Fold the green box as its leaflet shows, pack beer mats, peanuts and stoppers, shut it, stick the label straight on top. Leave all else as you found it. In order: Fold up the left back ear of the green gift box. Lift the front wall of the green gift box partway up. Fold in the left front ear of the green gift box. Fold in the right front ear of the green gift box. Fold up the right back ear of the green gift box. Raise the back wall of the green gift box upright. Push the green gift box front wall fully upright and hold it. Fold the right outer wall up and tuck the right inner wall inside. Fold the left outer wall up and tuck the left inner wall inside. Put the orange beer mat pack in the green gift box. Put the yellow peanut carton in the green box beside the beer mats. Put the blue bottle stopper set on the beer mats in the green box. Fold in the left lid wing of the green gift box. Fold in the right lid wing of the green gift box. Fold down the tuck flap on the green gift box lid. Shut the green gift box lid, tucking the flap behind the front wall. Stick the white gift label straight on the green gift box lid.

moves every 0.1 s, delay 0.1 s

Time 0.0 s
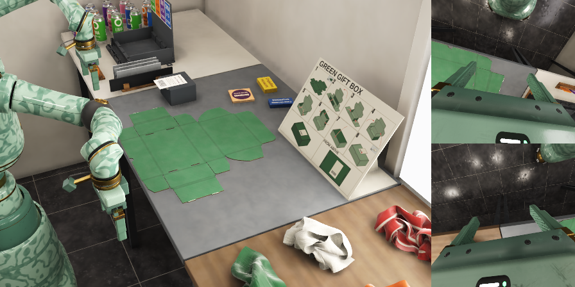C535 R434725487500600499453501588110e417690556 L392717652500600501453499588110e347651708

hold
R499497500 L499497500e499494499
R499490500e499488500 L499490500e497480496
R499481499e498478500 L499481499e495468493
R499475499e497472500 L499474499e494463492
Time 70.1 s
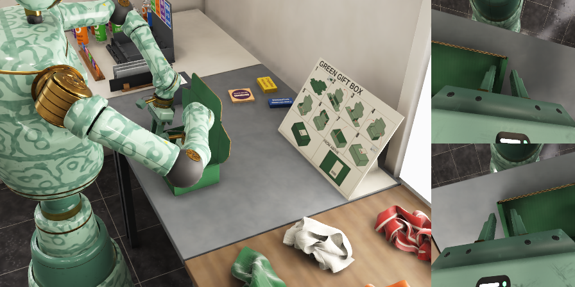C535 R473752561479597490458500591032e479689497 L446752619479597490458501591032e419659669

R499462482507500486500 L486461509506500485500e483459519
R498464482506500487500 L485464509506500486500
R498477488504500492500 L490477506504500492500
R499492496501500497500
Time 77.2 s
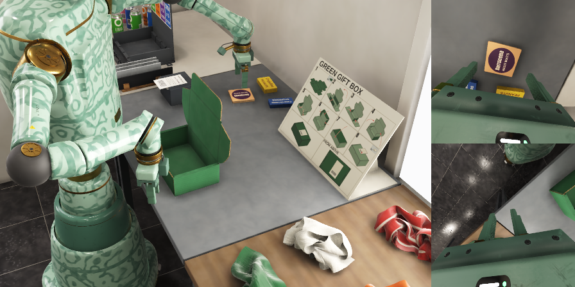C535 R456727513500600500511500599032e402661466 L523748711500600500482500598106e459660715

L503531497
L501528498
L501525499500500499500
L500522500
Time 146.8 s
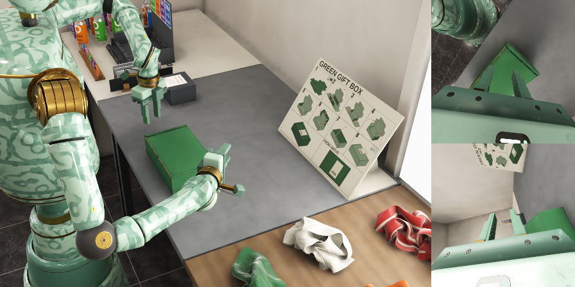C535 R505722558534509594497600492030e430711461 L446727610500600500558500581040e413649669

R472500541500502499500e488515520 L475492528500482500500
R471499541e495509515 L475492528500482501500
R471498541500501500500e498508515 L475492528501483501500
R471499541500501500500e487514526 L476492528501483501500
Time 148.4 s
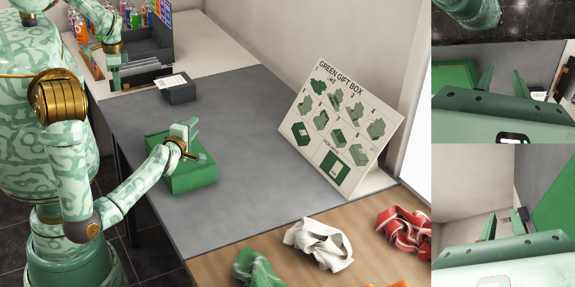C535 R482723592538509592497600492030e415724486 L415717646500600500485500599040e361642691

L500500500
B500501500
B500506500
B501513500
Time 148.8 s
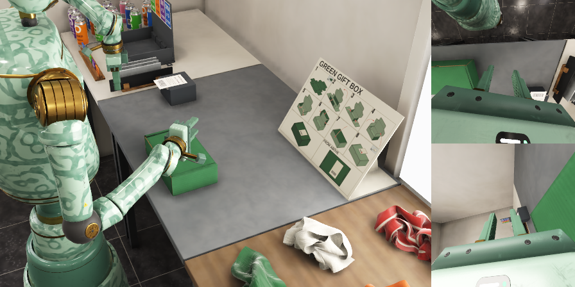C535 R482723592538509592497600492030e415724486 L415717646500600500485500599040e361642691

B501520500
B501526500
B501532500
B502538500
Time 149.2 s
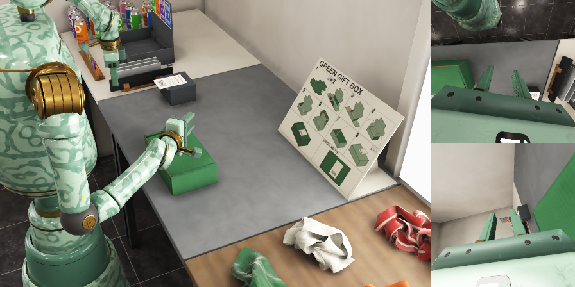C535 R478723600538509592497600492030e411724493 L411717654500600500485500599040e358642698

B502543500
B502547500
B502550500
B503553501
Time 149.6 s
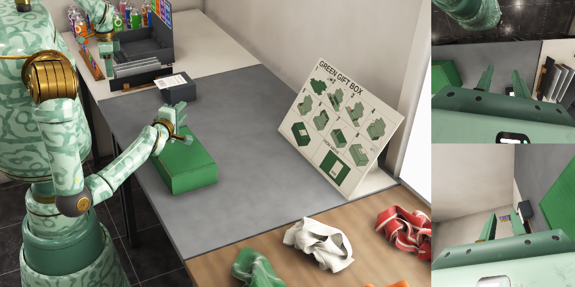C535 R471723617538509592497600492030e404724509 L404717671500600500485500599040e351642714

B503555501
B503555500
B502555500
B502555500
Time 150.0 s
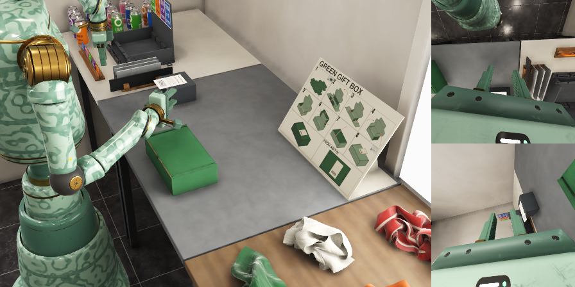C535 R461723639538509592497600492030e396724530 L394717693500600500485500599040e342642735

B502554500
B503551500
B502547500
B502543500
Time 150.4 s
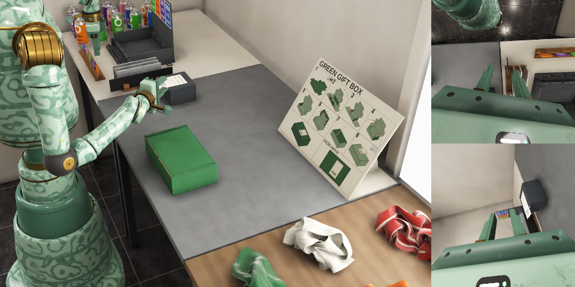C535 R452722659538509592497600492030e386724551 L385717713500600500485500599040e333642756

B502538500
B502532500
B501526500
B501520500
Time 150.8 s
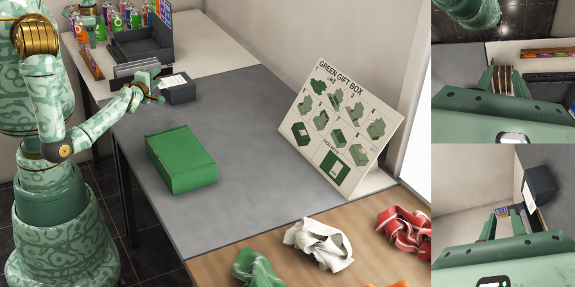C535 R446723673538509592497600492030e380724566 L379717727500600500485500599040e326642771

B500514501
B500507500
hold
hold
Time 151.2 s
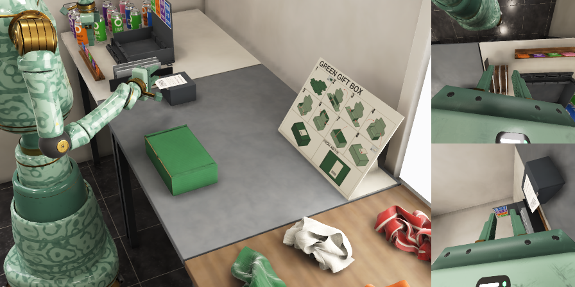C535 R444722678538509592497600492030e377724572 L377717732500600500485500599040e323642776

hold
hold
hold
hold
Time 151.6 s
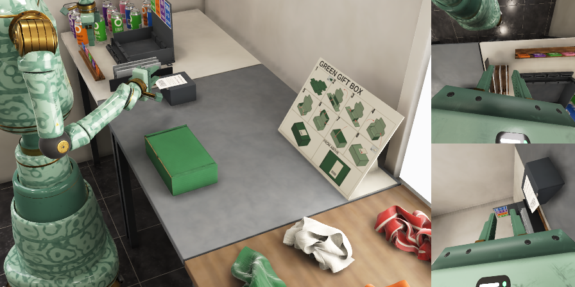C535 R444723677538509592497600492030e377724572 L377717731500600500485500599040e324642776

hold
R490517508500498500500
R482534516500496500500
R484538518501497500500
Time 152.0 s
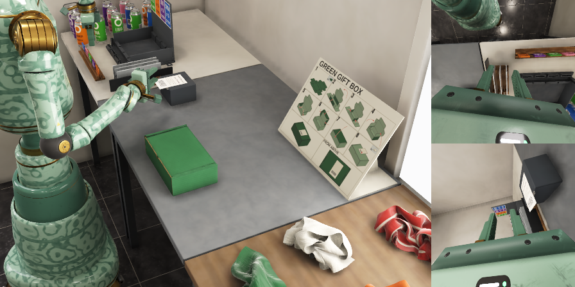C535 R442727680536509593497600492030e378724571 L377717731500600500485500599040e324642776

R491534516500498500500
R498534513
R505534513
R509528513
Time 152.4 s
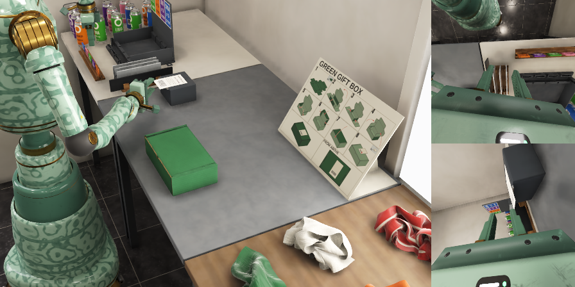C535 R439742686534508594498600492030e398719568 L377717731500600500485500599040e324642776

R506515516
R504506516
R505502516
R505501515
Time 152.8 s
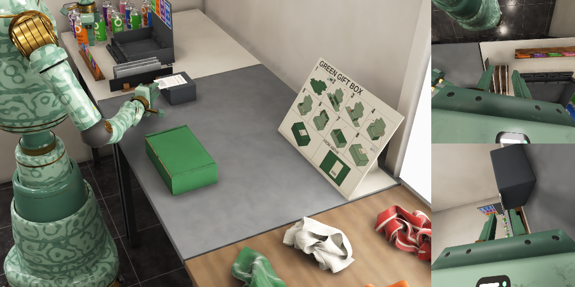C535 R442748692534508594497600492030e409717575 L377717731500600500485500599040e324642776

R504501511
R502500507
hold
hold
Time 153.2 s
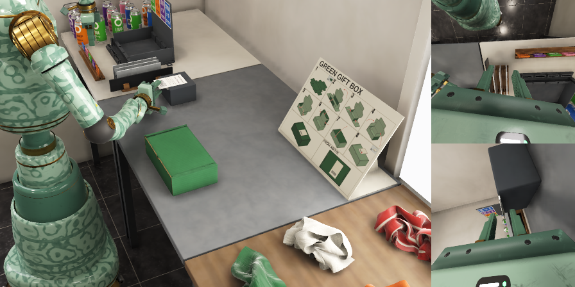C535 R444748697534508594497600492030e410717580 L377717731500600500485500599040e324642776

R500500500
R500500500500499500470
hold
R500499499500500500500
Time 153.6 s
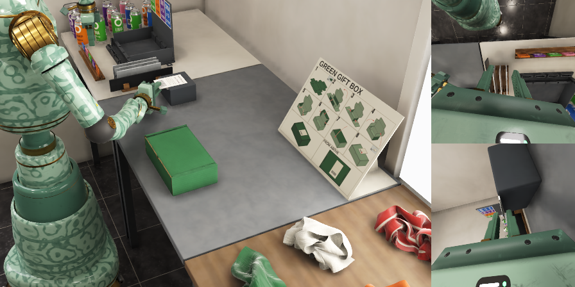C535 R444748697533508594497600492002e410717581 L377717731500600500485500599040e324642776

hold
hold
hold
R496493498
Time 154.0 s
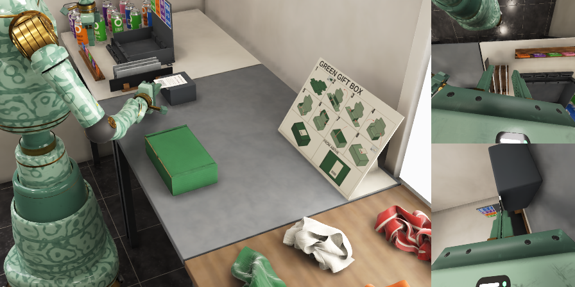C535 R444748697533508594497600492000e411717581 L377717731500600500485500599040e324642776

R491485496
R487473495
R487465494e424525505
R490463486e422519509
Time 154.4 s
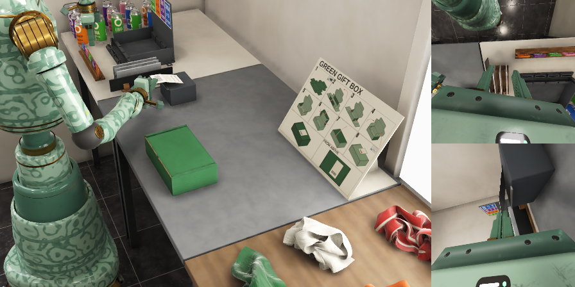C535 R441742696533509594497600492000e401721578 L377717731500600500485500599040e324642776

R492465478e443508502
R494467468e470500484
R495473462500499500500e487496470
R497484474e497496476
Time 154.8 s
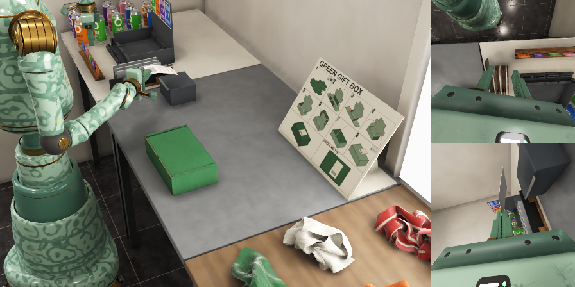C535 R436726686533509594497600491000e376725578 L377717731500600500485500599040e324642776

R498493491501499500500e502498490
Re503499498
hold
hold
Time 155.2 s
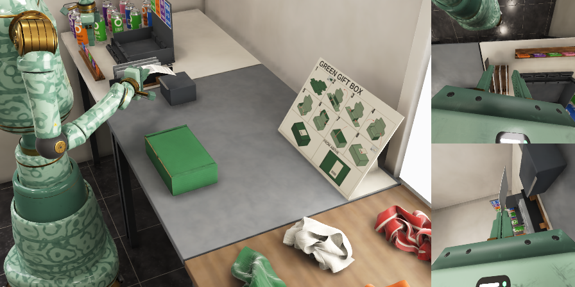C535 R435724681532509594497600492000e375724572 L377717732500600500485500599040e324642776

hold
B500496500
B500489499
B499481499
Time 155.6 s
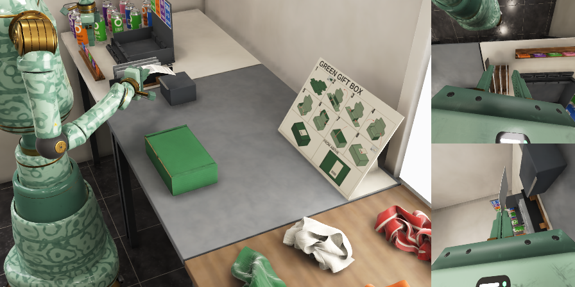C535 R436724681532509594497600492000e375724571 L378717731500600500485500599040e324642776

B498474499
B498467498
B498460497
B498455497
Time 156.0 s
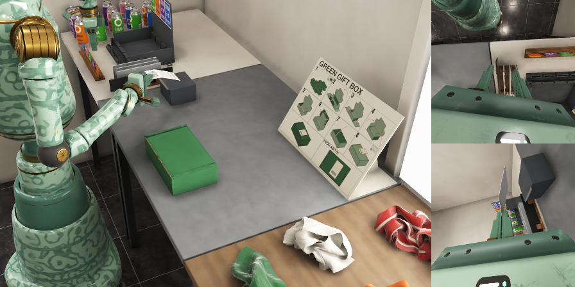C535 R440723669532509594497600492000e379724562 L383717720500600500486500599040e329642767

B498450498
B498446497
B498444497
B497443496
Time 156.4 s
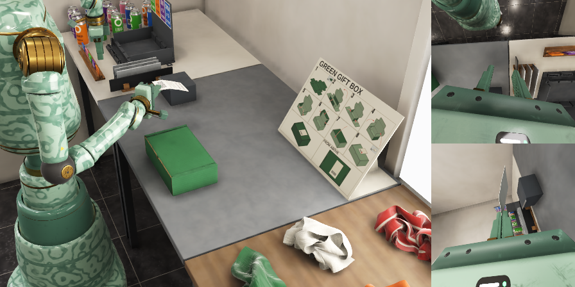C535 R450724648533509594497600492000e387724542 L392717699500600500486500599040e338642748

B497442497
B497442497
B498444497
B498448496
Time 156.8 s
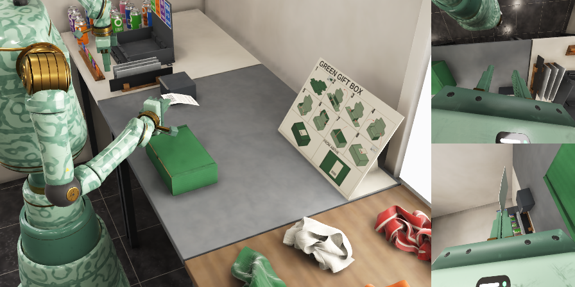C535 R459724625534509594497600492000e395724519 L402717676500600500487500599040e349642725

B498452497
B497456498
B498462498
B499469498
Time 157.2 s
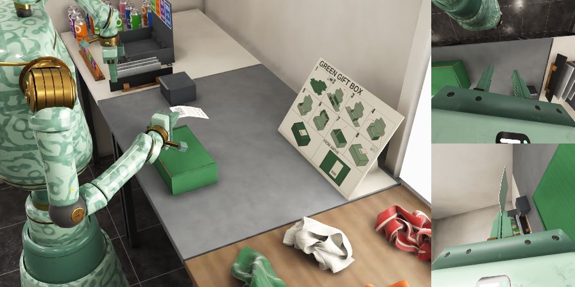C535 R467724605535509593497600492000e403724500 L411717657500600500488500599040e358642706

B499476498
R500500502 B499484499
B499492500
hold
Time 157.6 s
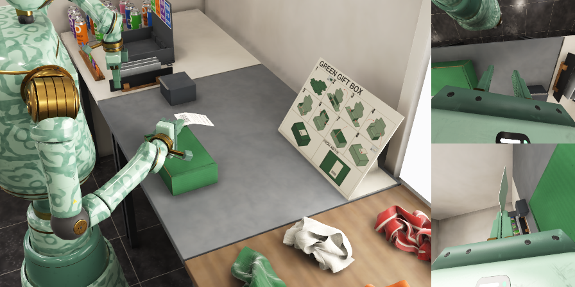C535 R471724596535509593497600492000e406724490 L415717649500600500489500599040e363642696

hold
hold
hold
hold
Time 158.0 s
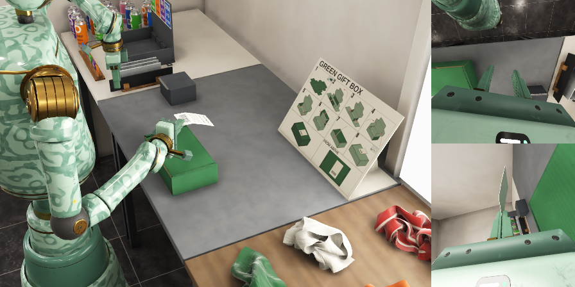C535 R471724597535509593497600492000e407724489 L414717649500600500488500599040e362642696

hold
R499500498 L502500498
R494504487500499500500 L516502487500497500500
R489508475500498500500 L531505475500495500500
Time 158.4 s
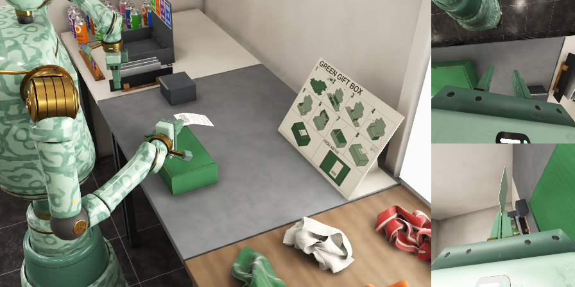C535 R470724596535509593497600492000e406724489 L415717648500600500488500599040e363642696

R487510468500498500500 L540506468500493500500
R486508472501497500500 L540506468500493500500
R487512482e556466454 L538506470500494500500
R493518488500499500500e570463467 L537506471499494500500
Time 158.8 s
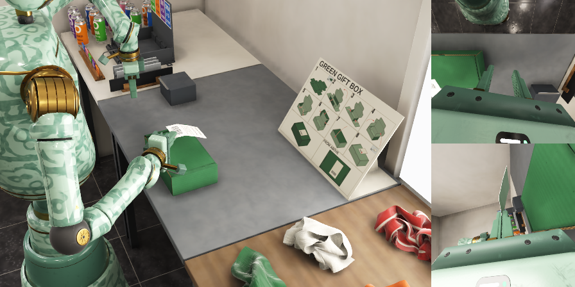C535 R465727584532508595497600493000e412717471 L431720635500600501479499598040e386641690

R499523491e551475486 L539506471499493500500
R500521497e526490500 L540506469500493500500
R498514501 L539506468500493499500
L539506468500493499500
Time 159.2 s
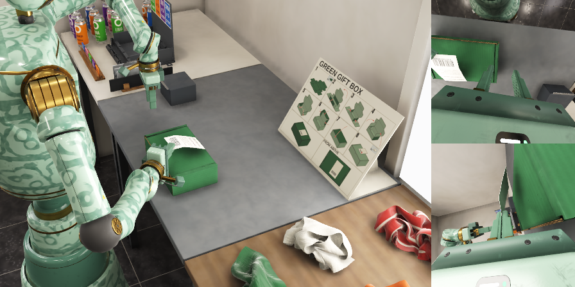C535 R464736582532508594497600492000e432707463 L448723623499600501469499595040e405641678

L540506469499493499500
L541506469499494499500
L541506469500494499500
L539506469500493499500
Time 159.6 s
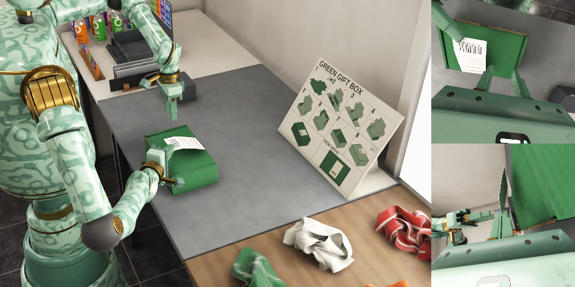C535 R464737582532508594497600492000e433707464 L464726609499600500461500592040e419644664

L527504479500495499500
L512501491
hold
hold
